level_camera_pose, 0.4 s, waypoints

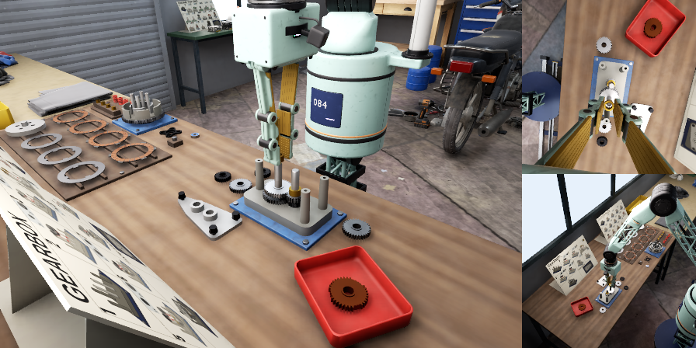R 22 289 587, 0 100 0, -69 0 -72, 21. Base. Camera 1245, -2 50 86, 100 3 0
R506572397500600500431500428021 B500500500

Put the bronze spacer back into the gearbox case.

R506575397500600500431500428000
